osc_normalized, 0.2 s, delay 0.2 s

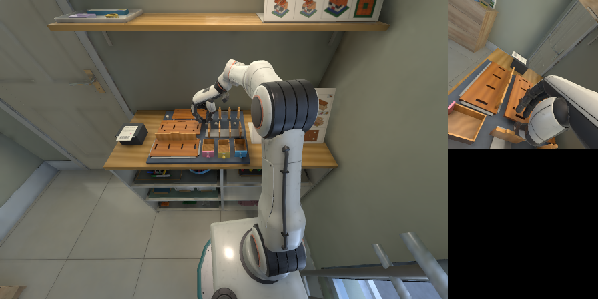R 672 178 136, 3 6 -100, 29 95 7, 20, tips 21 46 176, 34 87 178, 9 87 178, -14 57 93, -31 55 84. Base. Camera 18 147 655, 64 -8 -77, -12 -99 0

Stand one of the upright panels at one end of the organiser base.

[0.003, -0.017, -0.043, 0.000, -0.001, 0.033, 0.71, 0.000, 0.000, 0.000, 0.000, 0.000, 0.000, 0.000, 0.000, 0.000, 0.000, 0.000, 0.000, 0.000, 0.000, 0.000, 0.000, 0.000, 0.000]
